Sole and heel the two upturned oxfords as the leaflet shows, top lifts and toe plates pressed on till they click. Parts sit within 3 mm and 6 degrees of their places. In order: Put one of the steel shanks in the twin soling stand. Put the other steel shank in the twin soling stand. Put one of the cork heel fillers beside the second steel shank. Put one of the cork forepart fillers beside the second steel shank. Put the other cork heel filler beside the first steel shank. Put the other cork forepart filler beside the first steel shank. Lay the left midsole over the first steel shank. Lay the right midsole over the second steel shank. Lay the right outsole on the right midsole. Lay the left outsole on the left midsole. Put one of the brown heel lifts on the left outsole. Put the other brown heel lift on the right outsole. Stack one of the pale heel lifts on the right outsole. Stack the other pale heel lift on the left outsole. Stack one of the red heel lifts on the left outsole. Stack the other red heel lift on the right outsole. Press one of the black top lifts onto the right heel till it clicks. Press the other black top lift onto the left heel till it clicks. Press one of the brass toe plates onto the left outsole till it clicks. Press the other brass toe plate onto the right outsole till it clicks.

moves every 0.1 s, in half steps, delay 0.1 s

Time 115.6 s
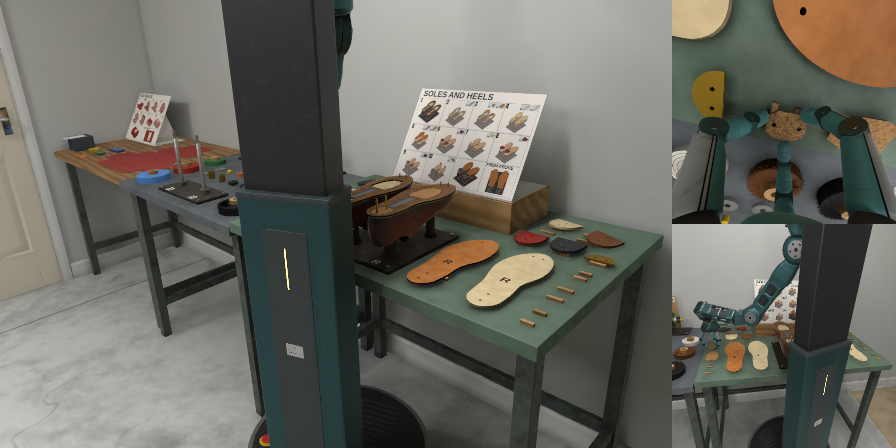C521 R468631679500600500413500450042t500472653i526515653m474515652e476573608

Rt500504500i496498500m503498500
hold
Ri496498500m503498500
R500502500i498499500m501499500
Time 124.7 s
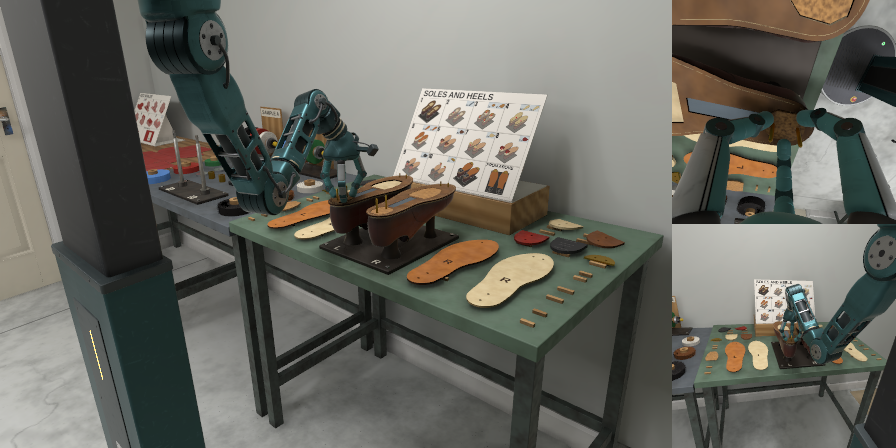C521 R498599567501600500410501456035t500477652i523513652m476514653e455578511

hold
Rt500500499i497498499m503498498
Rt500496500i501501500m499500499
Rt500490500i506503500m495503500
Rt500489501i508504500m494504500
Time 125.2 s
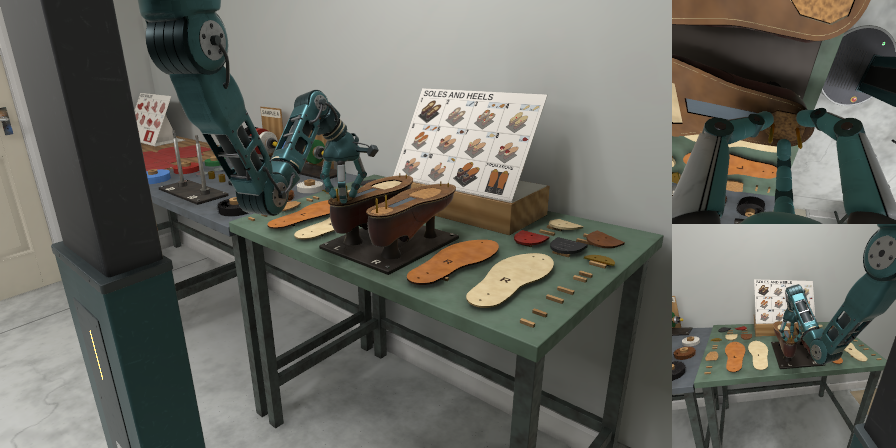C521 R498599567501600500410501456036t500476652i523513652m476514652e455578511

hold
hold
hold
hold
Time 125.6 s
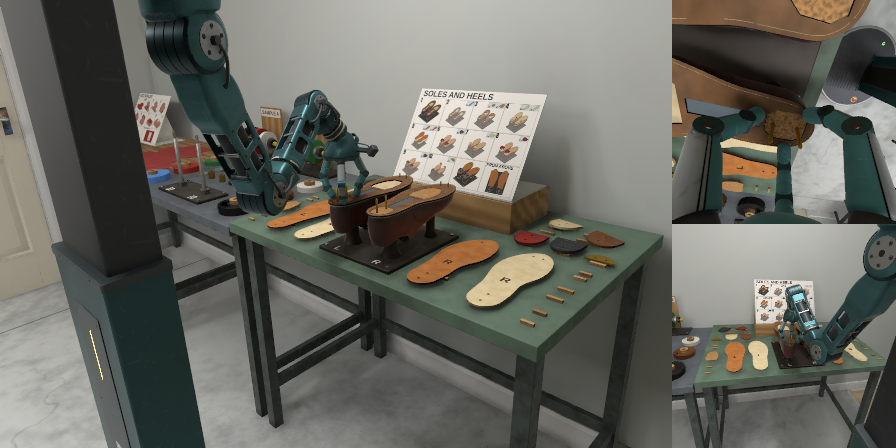C521 R498599567501600500410501456053t500465653i530518652m470518652e455578511

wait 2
R498486499t500494500i505503500m495503500
R493474504502498499500t500491500i508504500m492504500
R468472517512494495500
R439478534526494497500
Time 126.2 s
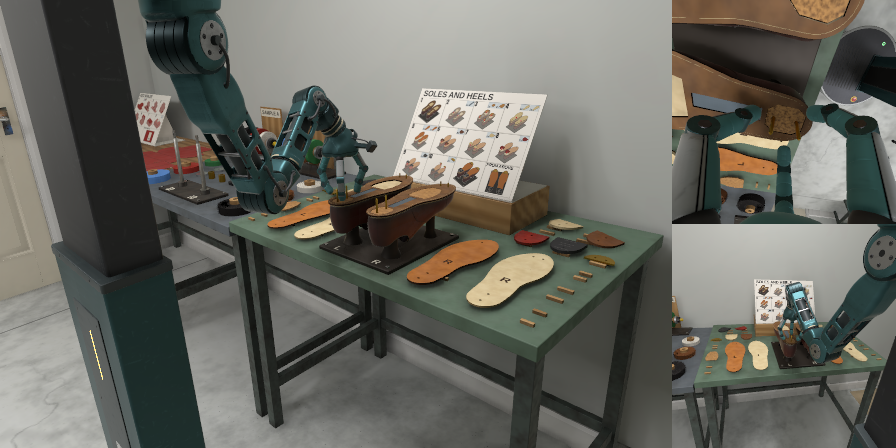C521 R495595568502600504411504454068t500458653i536521652m464521652e454578511

R418486554543510511500
R410490575558528528500
R411486586565538541500
R417478587564542549500
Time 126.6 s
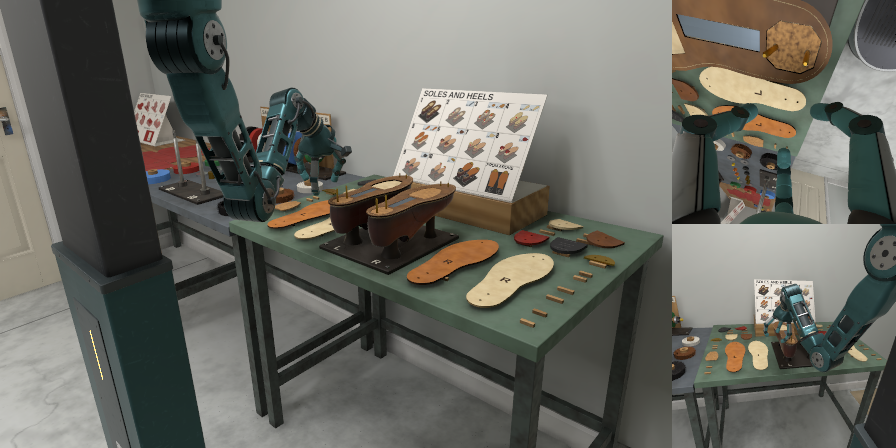C521 R477591584491591541405504471071t500456653i538522652m462522652e447581506

R427466586560544556500
R437460581556546561500
R445454575553546565500
R455454570549544565500
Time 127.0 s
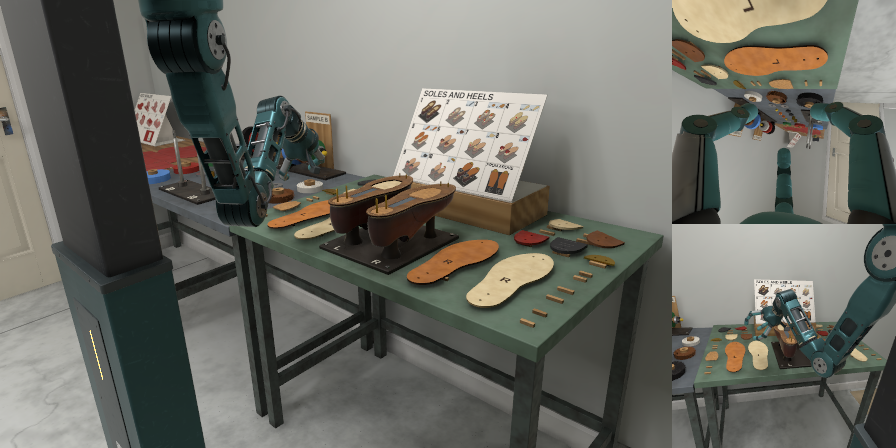C521 R462582602479558579405469497071t500456653i538522652m462522652e444582504

R468454563546544569500
R478456558543546570500
R488462553538546572500
R495468549534546573500
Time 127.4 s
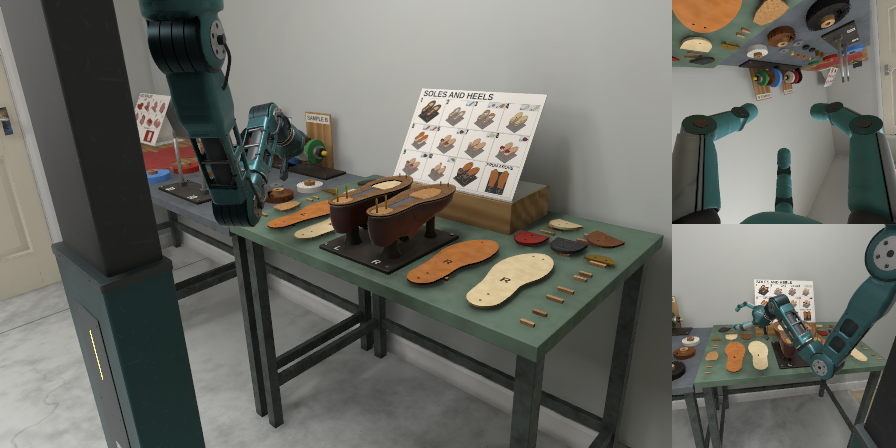C521 R457573614486525596428431507071t500456653i538522652m462522652e442582505

R501480544531546576500
R507490540526546577500
R508502534522546578500
R512512529520548577500
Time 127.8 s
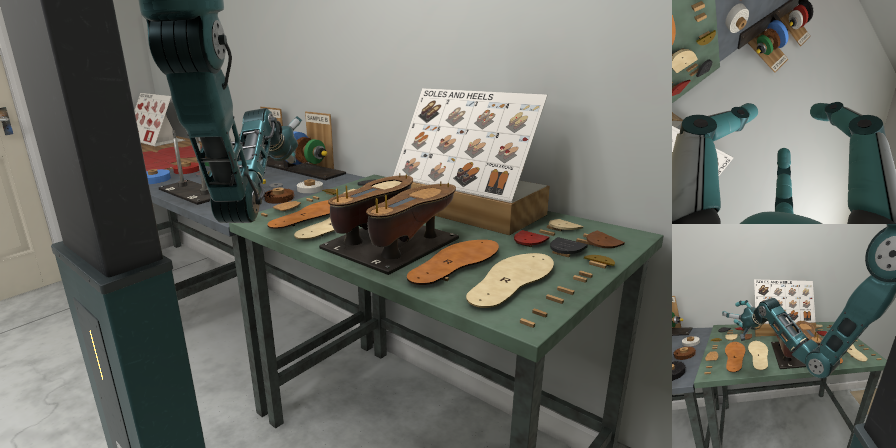C521 R459569624516501599485401504071t500456653i538522652m462522652e440580509

R511526524516548578500
R508536521514548577500
R503548518509550578500
R496558513505550579500
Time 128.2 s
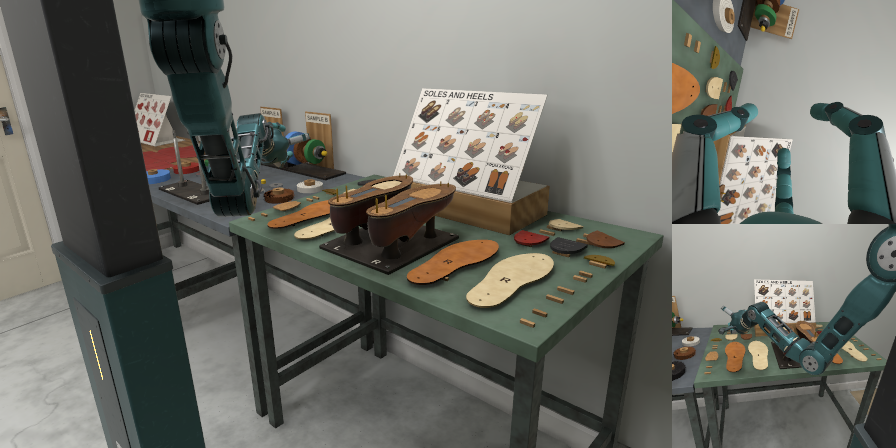C521 R461577629548510587540409489071t500456653i538522652m462522652e438578514

R487566509501550578500
R476572503499552577500
R465576498495554576500
R456576495494554575500
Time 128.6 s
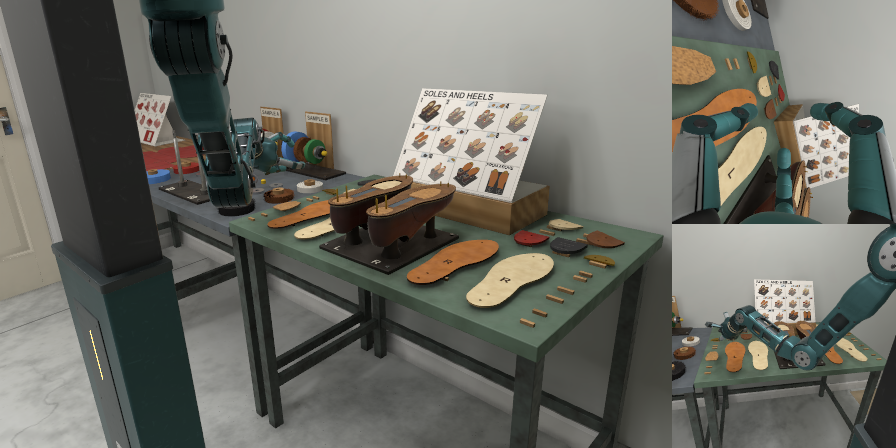C521 R457593629563542565574442466071t500456653i538522652m462522652e436574521

R444576491492554575500
R433574488488556574500
R419568484486556573500
R409562483482558572500
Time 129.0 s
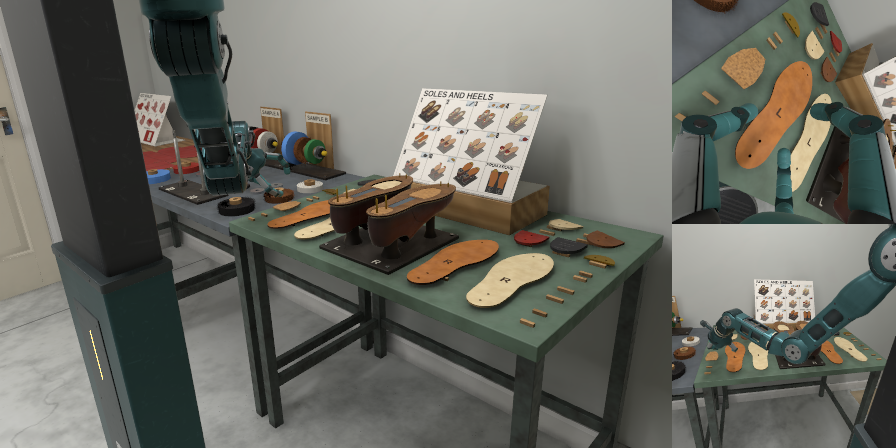C521 R445608627554574540577476441071t500456653i538522652m462522652e433571527

R401552480481558569500
R395542480479558567500
R401530482479554561500
R414518486483546549500
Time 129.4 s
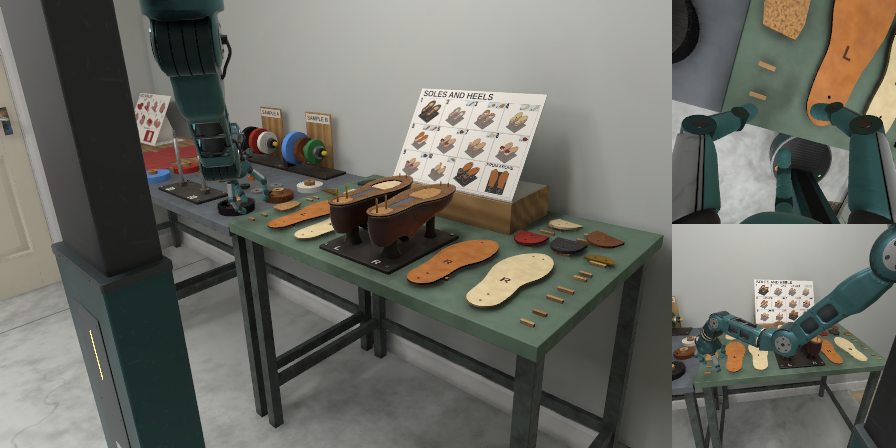C521 R421620622518598509548499412071t500456653i538522652m462522652e428563536

R440510490488532534500
R463506493491520522500
R482502497
R494500498499504504500
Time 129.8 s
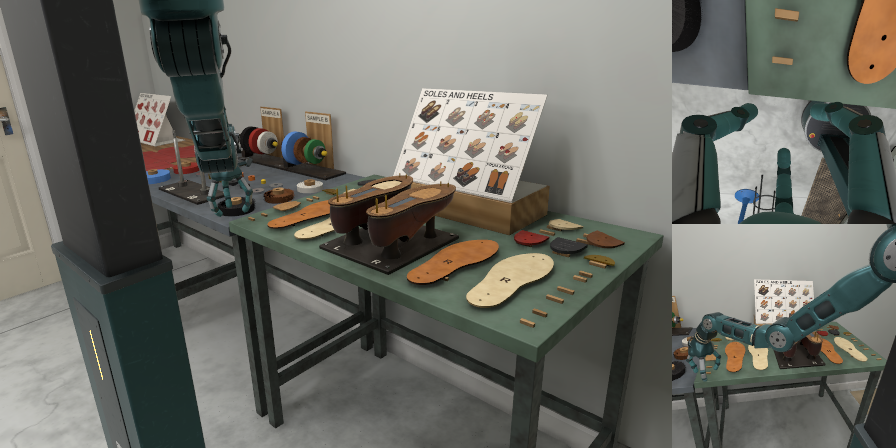C521 R411621620500600500532500405071t500456653i538522652m462522652e427561538

hold
hold
B501500500
B508500500
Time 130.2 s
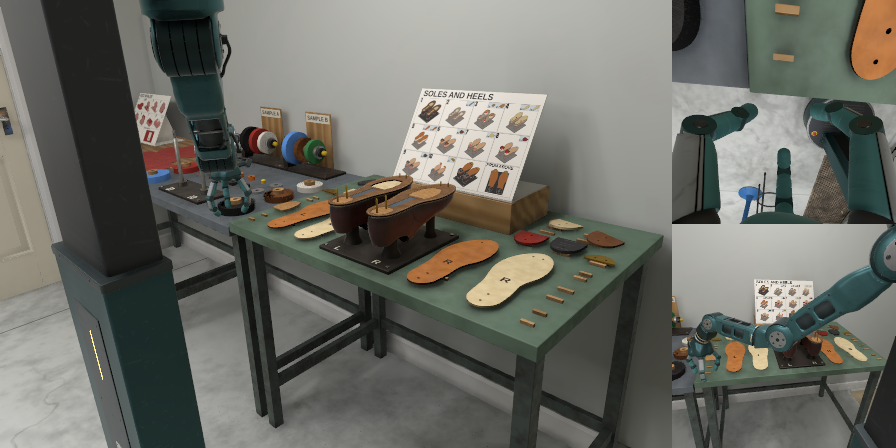C521 R411621620500600500531500405071t500456653i538522652m462522652e427561538

B521500500
B535500499
B547500498
B556500498
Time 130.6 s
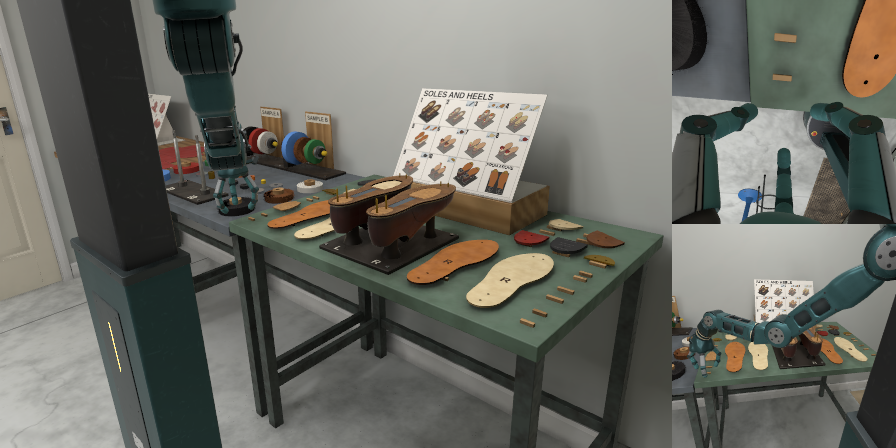C521 R417621626500600501531500405071t500456653i538522652m462522652e432561543

B561500498
B560500498
B556500499
B547500499
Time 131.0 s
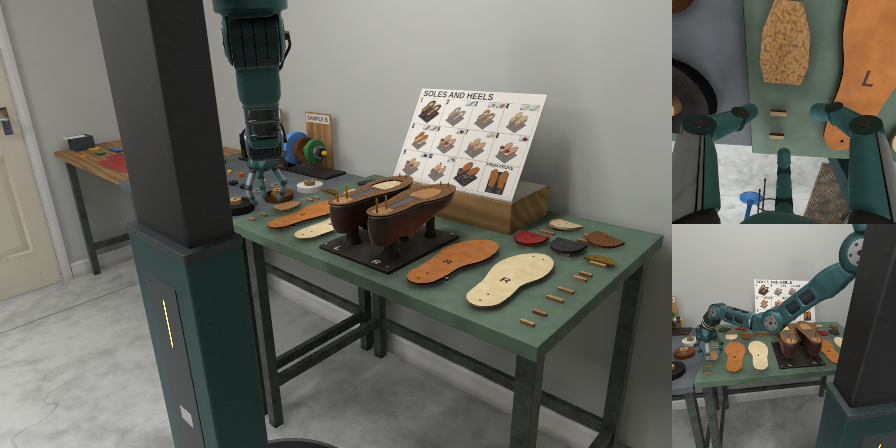C521 R440621647500600500531500405071t500456653i538522652m462522652e455561564

B535500499
B521500499
hold
hold
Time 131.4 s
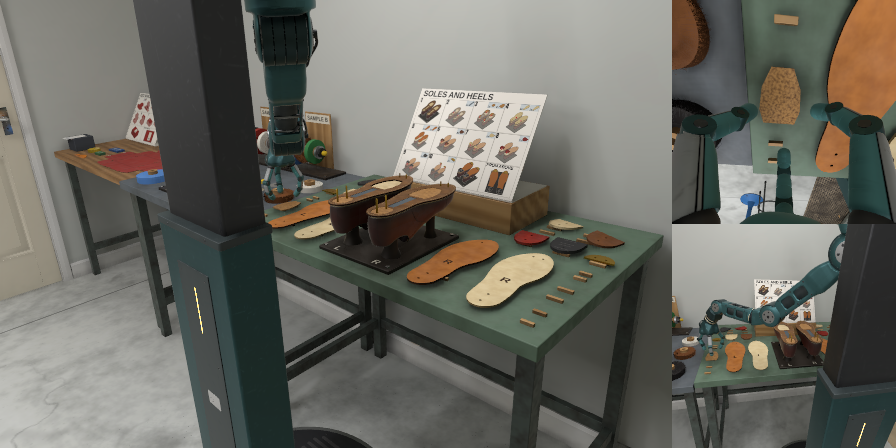C521 R448622654500600500531500405071t500456653i538522652m462522652e463561571

hold
hold
hold
hold
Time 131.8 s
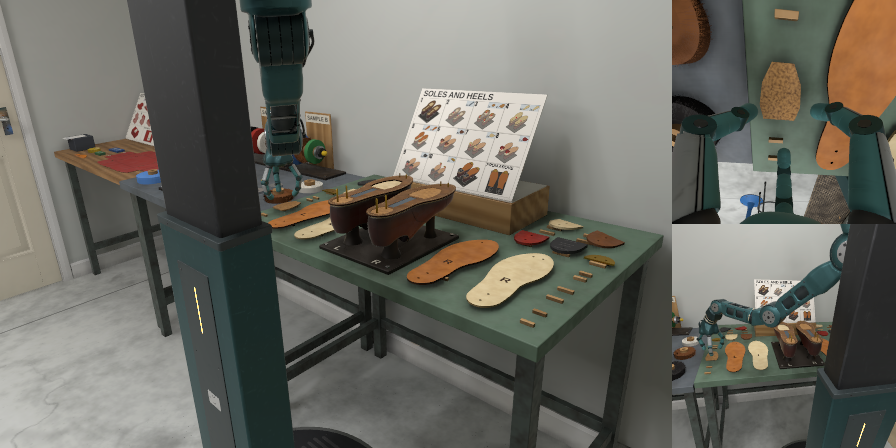C521 R447621653500600500531500405071t500456653i538522652m462522652e462561571

hold
hold
R502508507
R507520517
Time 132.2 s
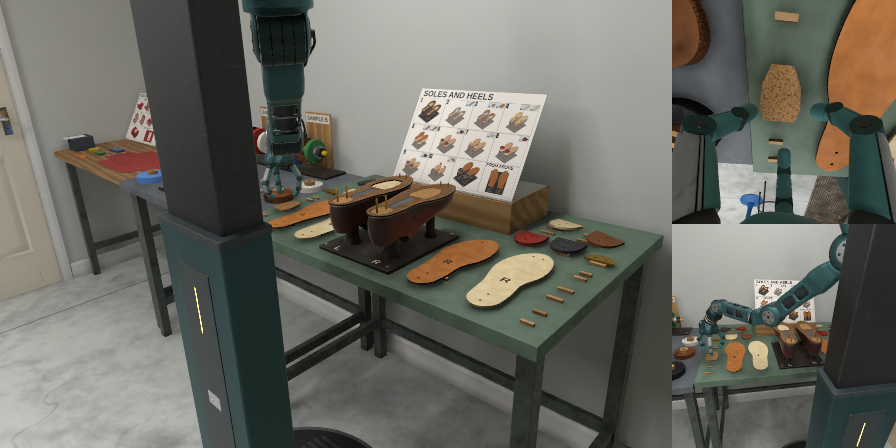C521 R447622654500600500531500405071t500456653i538522652m462522652e463560572

R509536519
R508546515
R504540507
R501524502
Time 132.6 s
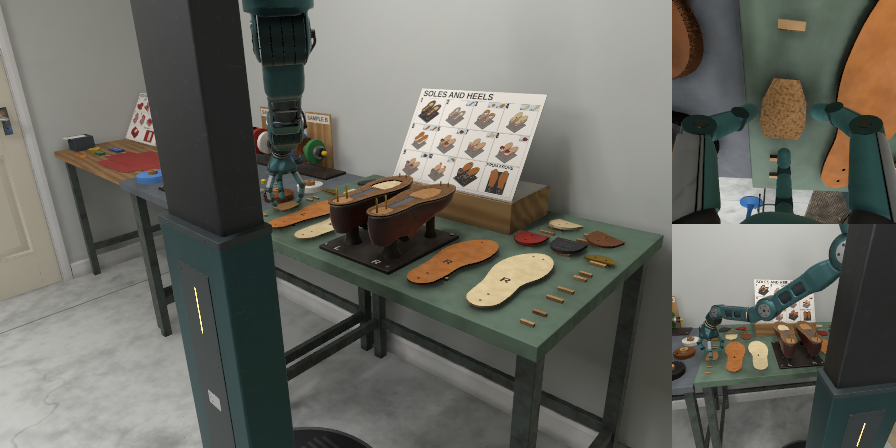C521 R449630657500600500531500405071t500456653i538522652m462522652e463554577

R501512498
hold
R500500500
hold
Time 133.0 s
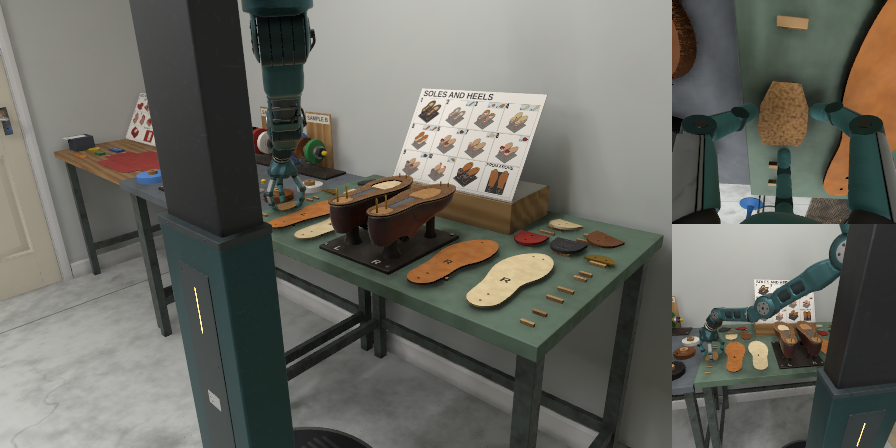C521 R449631657500600500531500405071t500456653i538522652m462522652e463553578

Rt500503500i498499500m502499500
Rt500509500i493496500m507496500
Rt500505500i496498500m504498500
Rt500504499i495497499m505497499
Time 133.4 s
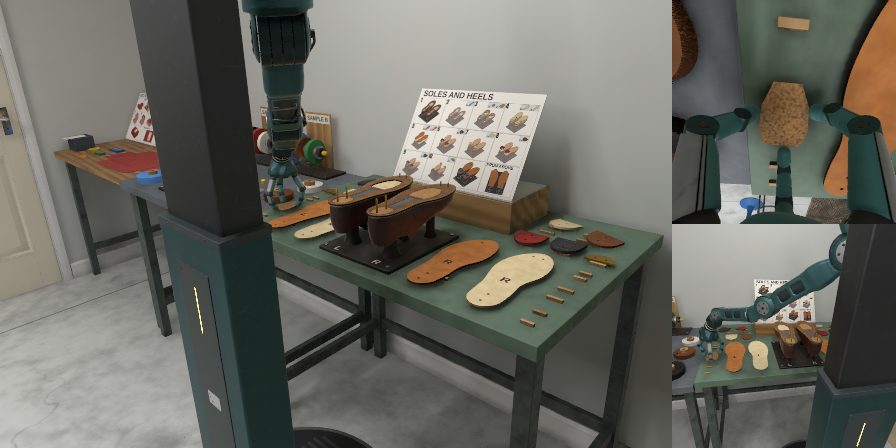C521 R448631657500600500531500405061t500463653i534520652m466519652e463553578

Rt500503499i495497499m505497499
Rt500504499
hold
hold
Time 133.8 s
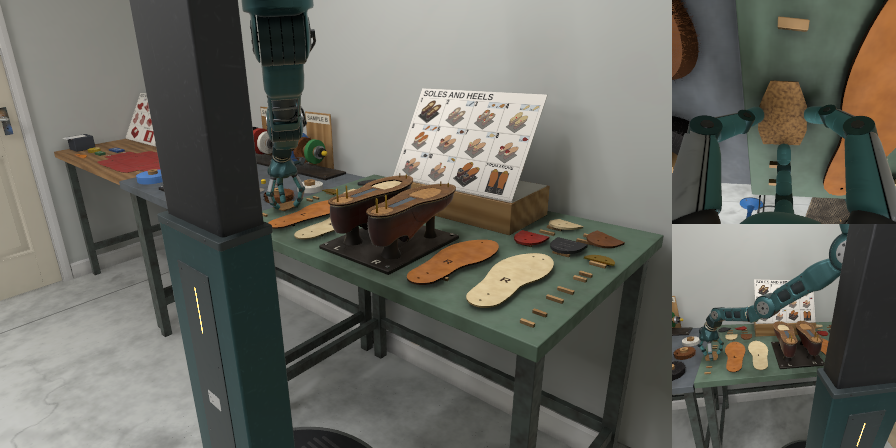C521 R448631657500600500531500405054t500465652i531518652m470517651e463553578

Rt500501500
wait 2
R500496500
R500490500
R500476500
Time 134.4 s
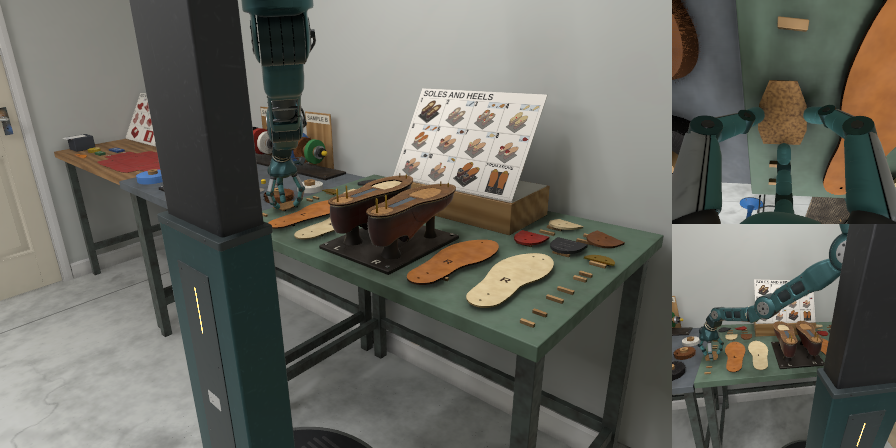C521 R448630657500600500531500405053t500465652i530518652m470517651e463554577

R500464500
R500458500
R500462500
R500476500
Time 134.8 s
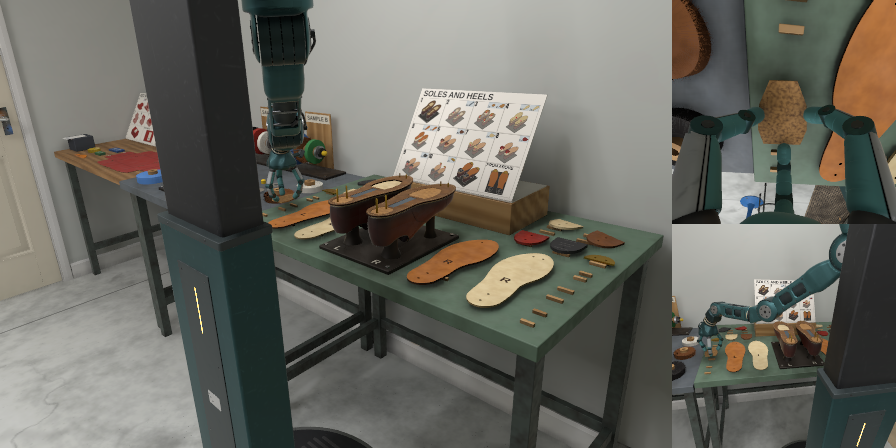C521 R448623657500600500531500405053t500465652i530518652m470517651e463557575

R500492500
hold
hold
R509494497
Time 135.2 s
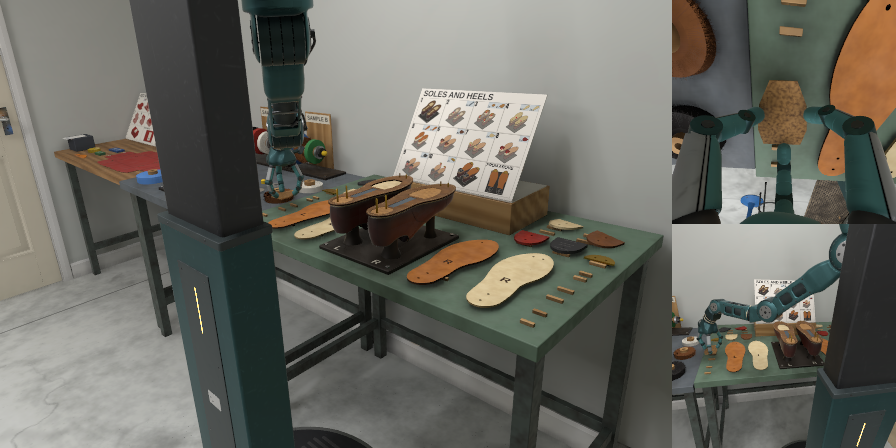C521 R448622657500600500531500405053t500465652i530518652m470517651e463557575

R523488492
R545478484
R563468478
R578462470498502499500
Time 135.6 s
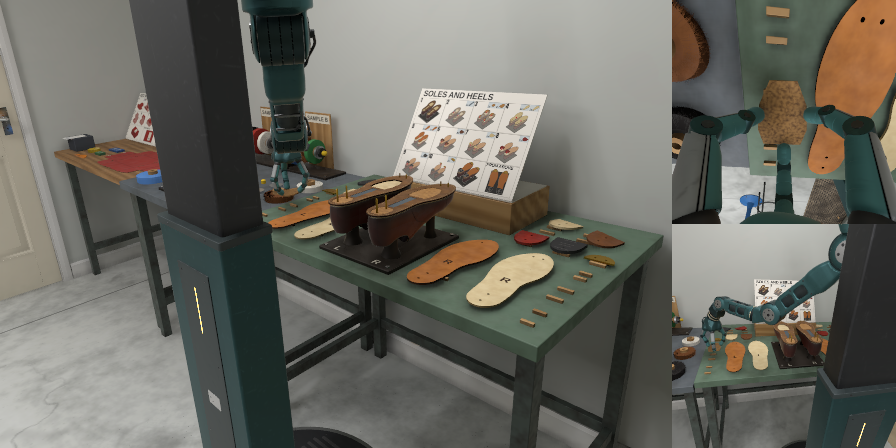C521 R457617654500600500531500405053t500465652i530518652m470517651e467561571

R586458464
R586456459500502500500
R584458457500502500500
R584460452
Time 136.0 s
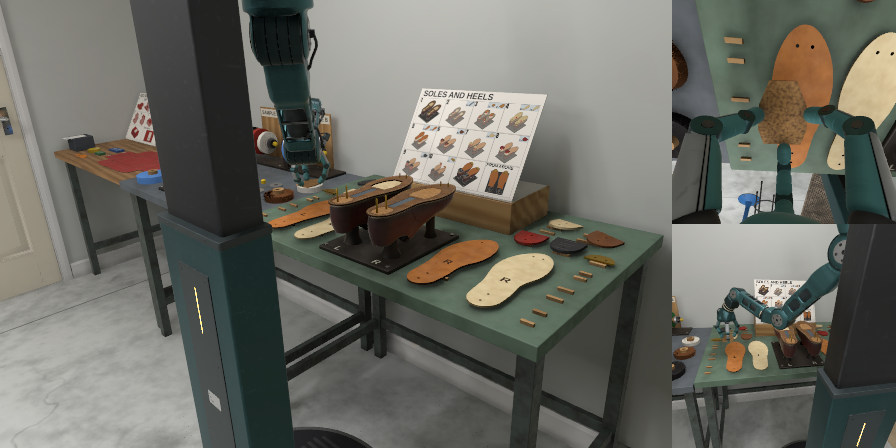C521 R475608646500600501529501404053t500465652i530518652m470517651e476567564

R585460449498502499500
R582462444
R581464441498502499500
R578466436498502499500
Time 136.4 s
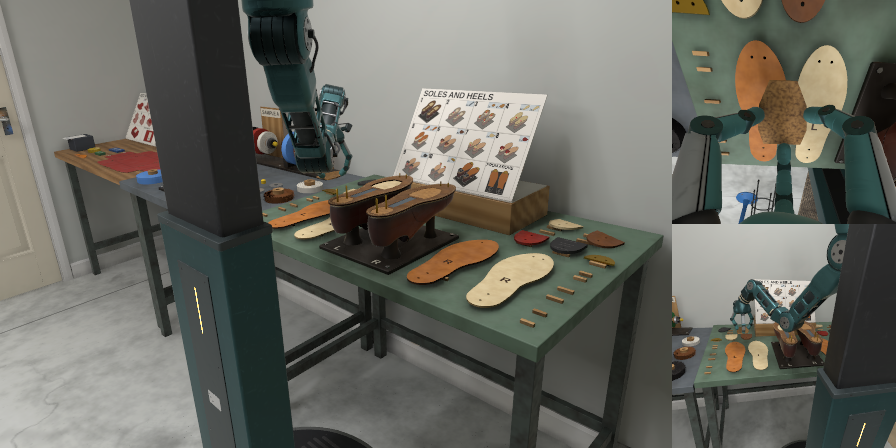C521 R492600634500600500528500404053t500465652i530518652m470517651e483571559

R575470433
R570478427498502501500
R569484425498504499500
R560492426
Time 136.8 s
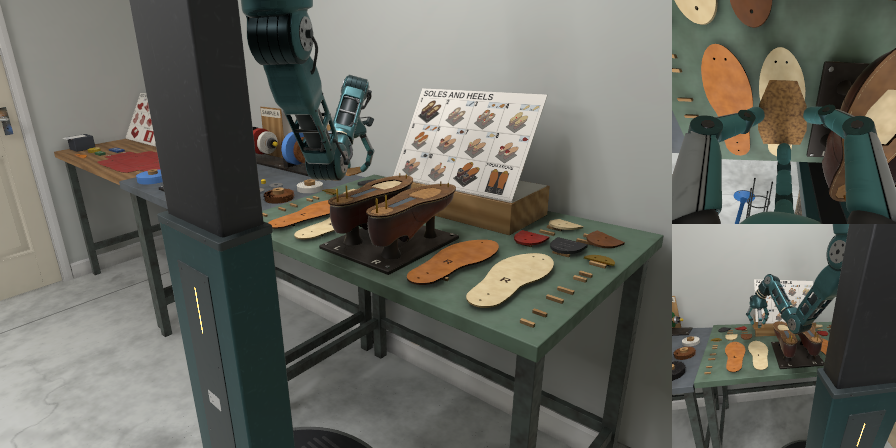C521 R508595618500600500526500403053t500465652i530518652m470517651e490574551

R552496434498502499500
R534500452
R520500470
R509500486
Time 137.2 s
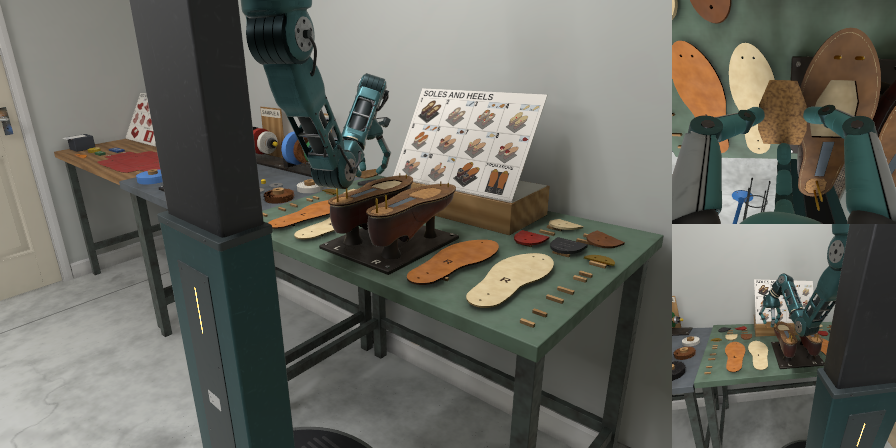C521 R515594607500600500525500403053t500465652i530518652m470517651e493576545

R503500497
hold
hold
R506500494
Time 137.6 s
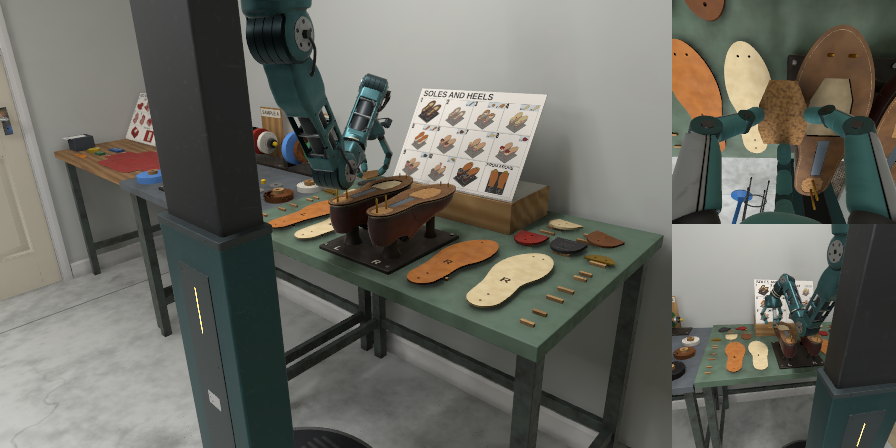C521 R516595607500600499525499403053t500465652i530518652m470517651e493577545

R515500484
R531500468
R541500456502502501500
R544504453
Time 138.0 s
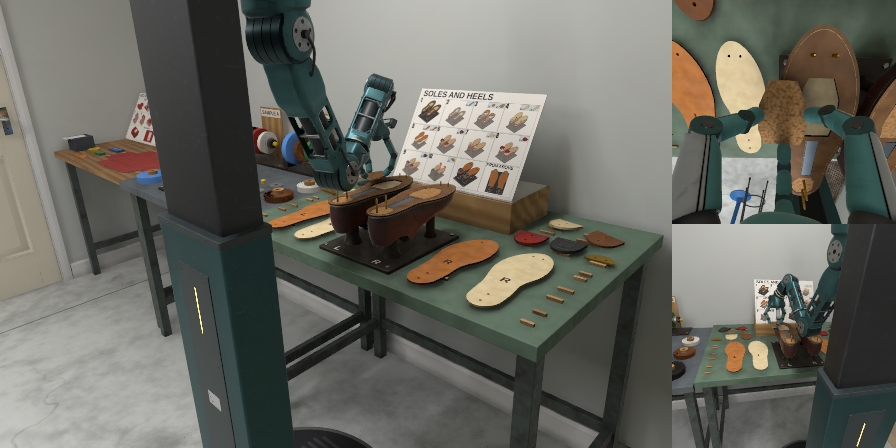C521 R520594602500600500525500403053t500465652i530518652m470517651e494577543

R538510459
R523514474
R510514488
R502510499
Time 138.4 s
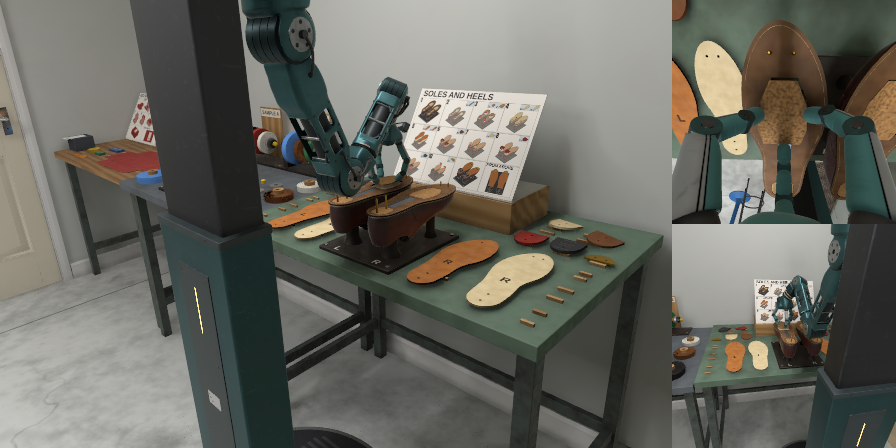C521 R527597595500600501524501403053t500465652i530518652m470517651e496579538

hold
R500500500
hold
hold
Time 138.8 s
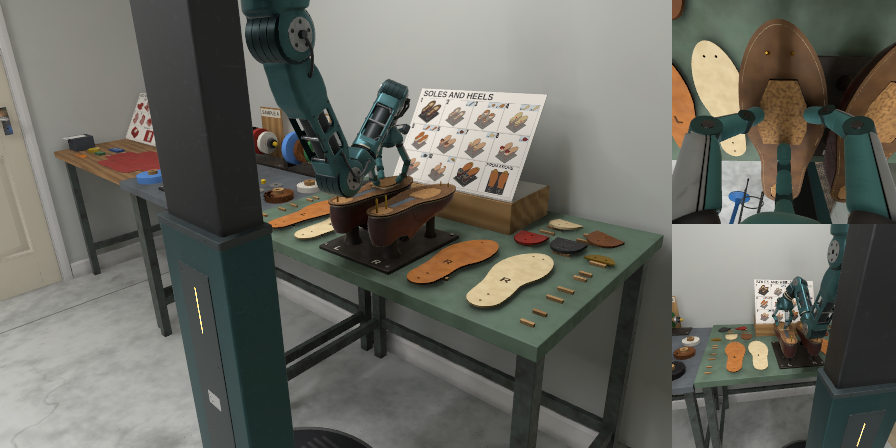C521 R527597595500600500524500403053t500465652i530518652m470517651e496579538

hold
R500504500
R500510500500498500500
hold
hold
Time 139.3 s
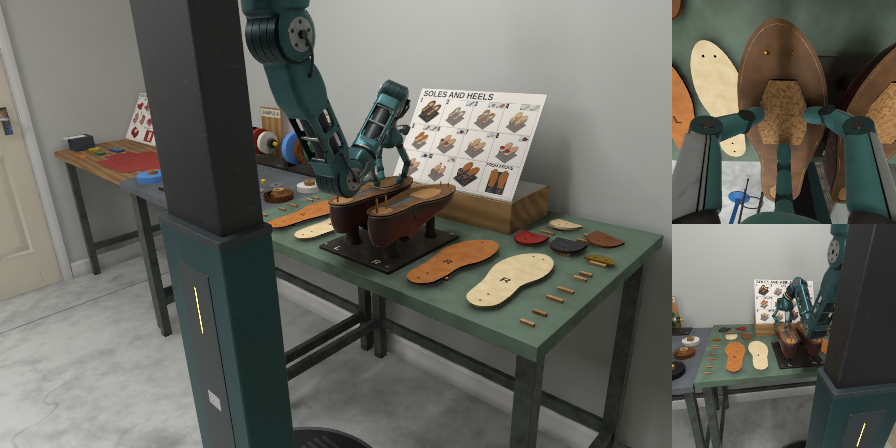C521 R527598595500600500525500403053t500465652i530518652m470517651e496579537

hold
Rt500501500i499499500m501500500
Rt500497500i502501500m497501500
Rt500494501i505503501m494503501
Rt500493501i506504501m493504501
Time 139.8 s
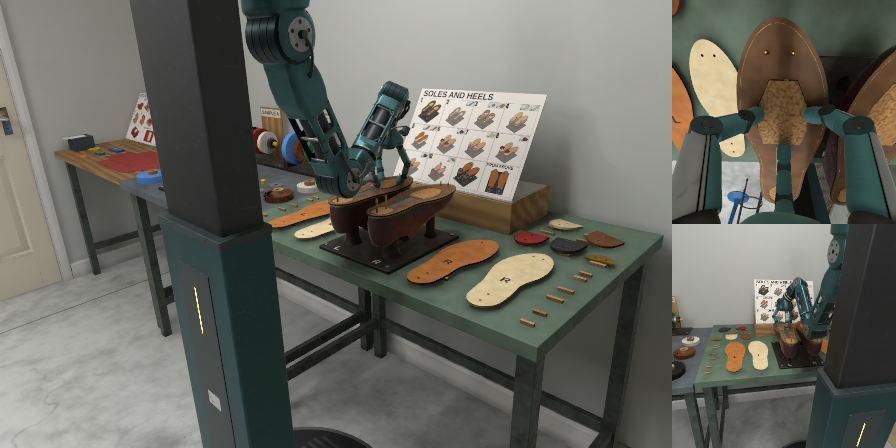C521 R527599595500600500525500403055t500464652i531518652m469518652e496579537

hold
Rt500498500
hold
hold
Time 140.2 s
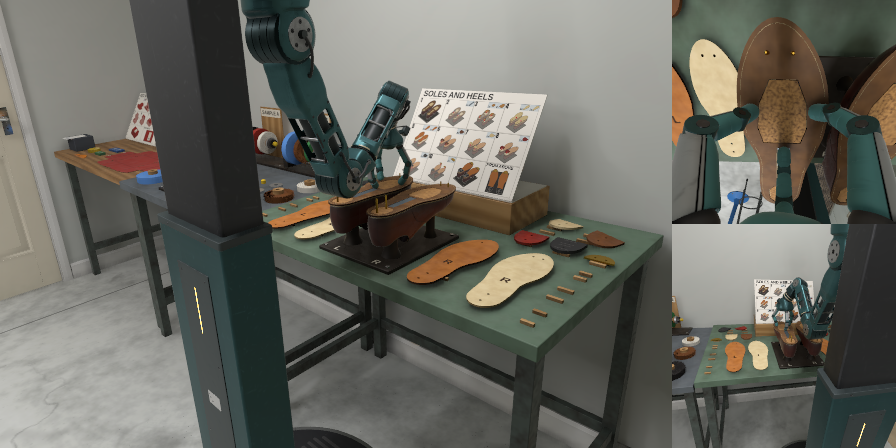C521 R527599595500600500525500403068t500458653i536521653m463521652e496579537

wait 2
R499488502t500495500i505503500m496502500
R500476508499498502500t500489500i510506500m491505500
R497470530499490502500t500484500i514508500m487508500
R493472556498482499500t500483500i515509500m484509500
R489482584498474499500t500482500i516509500m484509500
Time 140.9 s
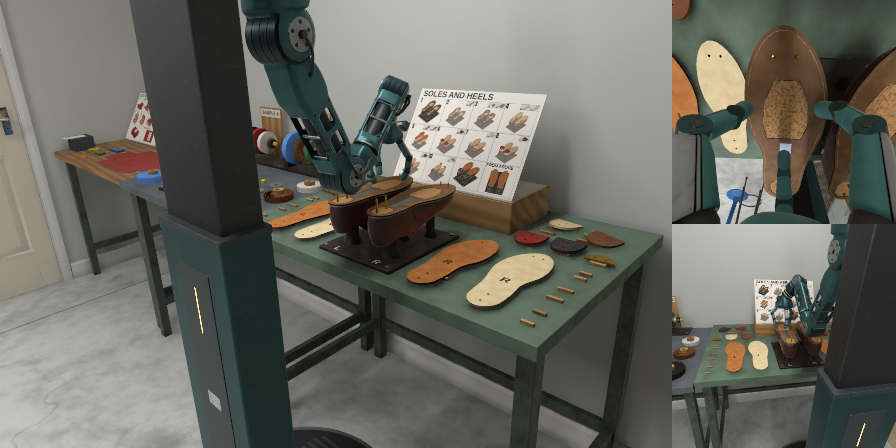C521 R527594599500600500530500405092t500445653i547527653m454527653e499575544

R482494601500468500500t500482500i516509500m484510500
R476500606500466500500t500482500i516509500m484509500
R471504600500468500500t500486500i514508499m486508499
R475522580502476501500t500489499
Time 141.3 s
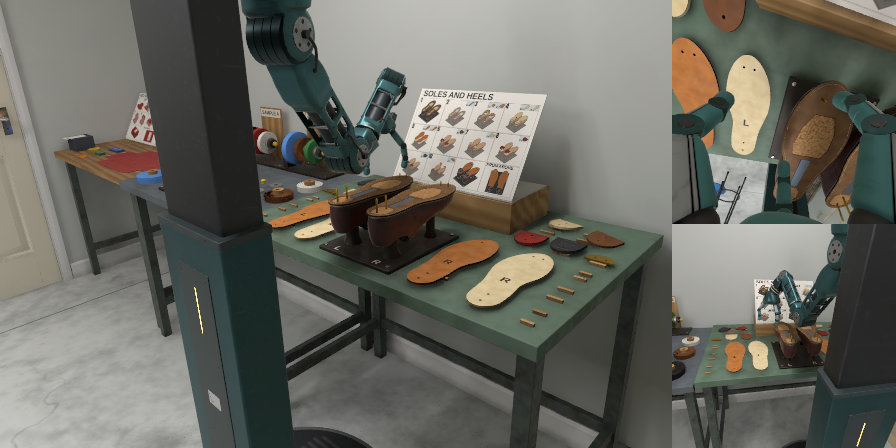C521 R523593617500600499548499412132t500425653i564537653m436537653e501568555

R479546561502482501500
R483574543502486501500t500499500m498501500
R485594535502488501500t500501500
R488602526502492501500
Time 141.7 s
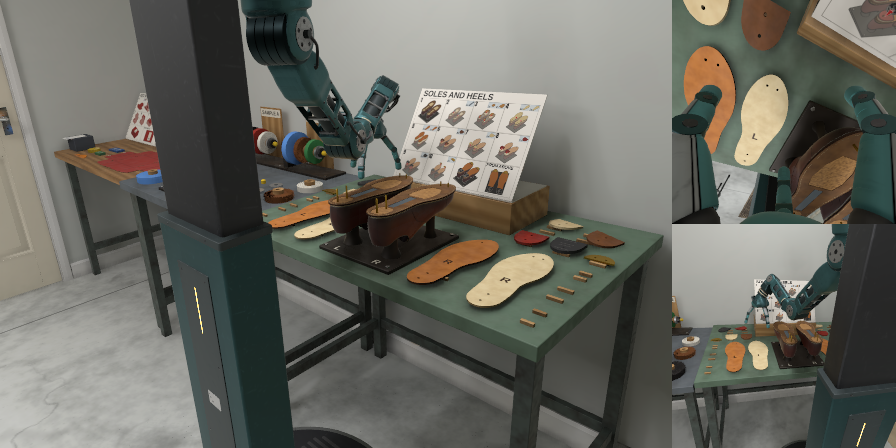C521 R519601631500600498561499421148t500415652i573542652m428542652e500563563

R492592519502494499500
R495568511
R498542506502498501500
R499518504
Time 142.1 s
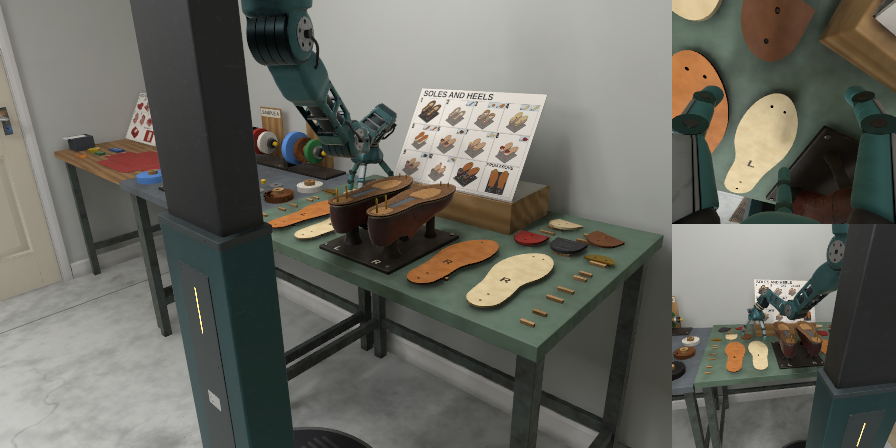C521 R516621636500600499565499424148t500416652i573542652m427542652e499562564

hold
R500500500
hold
B499500500
B491500500
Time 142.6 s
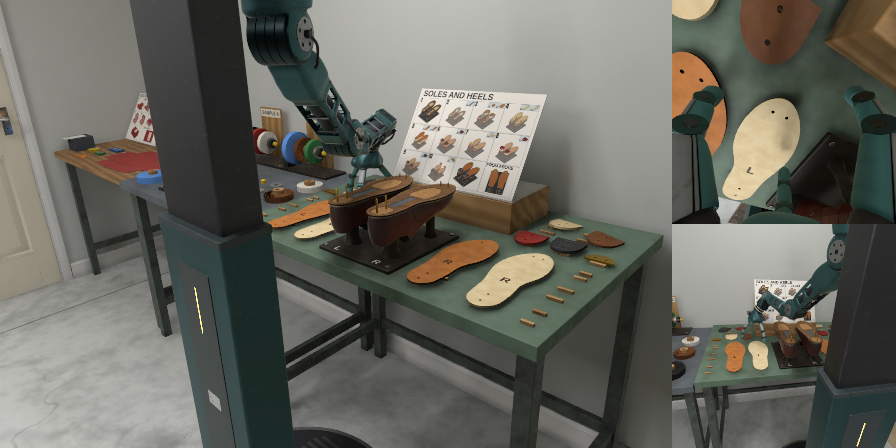C521 R516623636499600499565500424148t500416652i573542652m427542652e499562564

B476500499
B460500499
R494492492501500498500 B450500499
B446500499
